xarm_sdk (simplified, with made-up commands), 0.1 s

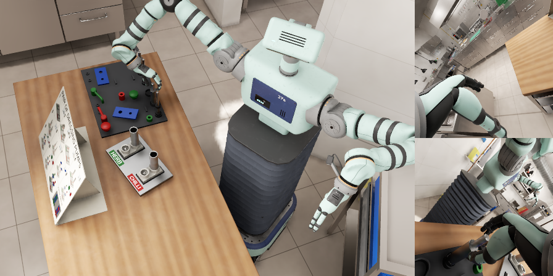R 204 -496 128, -4 21 -98, -18 96 22, 45, tips 13 10 105, 17 69 106, 4 67 106. L 417 374 366, 0 0 -100, -100 0 0, 81, tips 13 10 103, 18 -89 104, 3 -90 105. Base. Camera 1137 425 1544, -49 -33 -81, -62 78 6
right.set_servo_cartesian([203.8, -495.7, 127.9, 167.6, 0.1, -169.5])
right.set_gripper_position(480)
right.move_thumb(12.9, 9.9, 104.6)
right.move_index(17.4, 69.2, 105.7)
right.move_middle(3.8, 66.8, 105.7)
left.set_servo_cartesian([417.3, 374.4, 365.7, -179.8, 0.1, -90.0])
left.set_gripper_position(850)
left.move_thumb(12.7, 10.3, 103.3)
left.move_index(17.8, -89.0, 104.3)
left.move_middle(3.5, -89.5, 105.3)
base.move(0.0, 0.0, 0.0)

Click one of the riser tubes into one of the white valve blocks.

right.set_servo_cartesian([202.8, -495.7, 102.2, 167.7, 0.2, -169.5])
right.set_gripper_position(397)
right.move_thumb(12.9, 13.9, 104.6)
right.move_index(17.4, 65.2, 105.7)
right.move_middle(3.8, 60.8, 105.7)
left.set_servo_cartesian([417.2, 374.6, 365.8, -179.8, 0.1, -90.0])
